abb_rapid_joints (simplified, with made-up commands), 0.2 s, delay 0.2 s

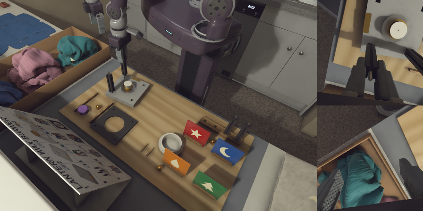R joints 21 18 29 123 0 10 -21, 313 -289 206, 0 0 -100, 0 100 0, 94. L joints -47 34 28 103 0 15 -15, 299 -65 156, -1 1 -100, 88 47 0, 19. Torso joints 814. Base. Camera 595 617 720, -39 -50 -78, -83 56 6
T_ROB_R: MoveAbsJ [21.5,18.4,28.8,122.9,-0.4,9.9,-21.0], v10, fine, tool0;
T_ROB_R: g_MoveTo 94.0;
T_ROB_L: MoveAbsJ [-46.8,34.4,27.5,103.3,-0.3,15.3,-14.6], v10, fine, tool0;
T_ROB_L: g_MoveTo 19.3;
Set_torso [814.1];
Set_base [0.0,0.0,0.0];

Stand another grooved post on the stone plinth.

T_ROB_L: MoveAbsJ [-46.9,34.9,27.6,102.8,-0.3,15.2,-14.5], v10, fine, tool0;
T_ROB_L: g_MoveTo 11.3;
Set_base [0.2,0.0,0.0];
